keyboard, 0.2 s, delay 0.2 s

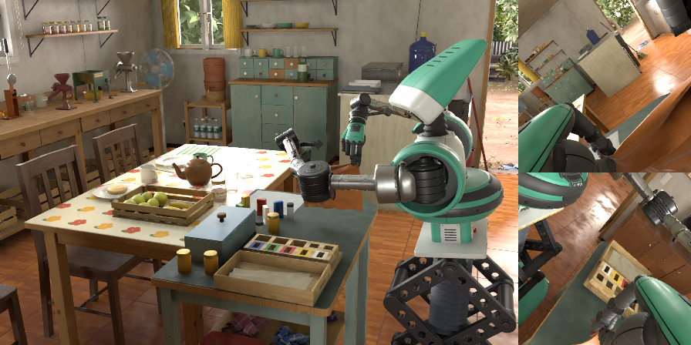R 333 530 1836, -1 100 1, -34 0 -94, 0, tips 9 44 122, 22 49 125, 6 61 123, -10 43 56, -22 42 51. L 160 569 1901, 14 94 31, -34 34 -88, 0, tips 12 -38 125, 21 -49 125, 8 -51 125, -10 -43 56, -22 -42 51. Base. Camera 1594, -1 29 96, 100 2 0

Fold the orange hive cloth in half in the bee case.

R> d7 f5 w18 L> d7 f5 w19 i2 l1
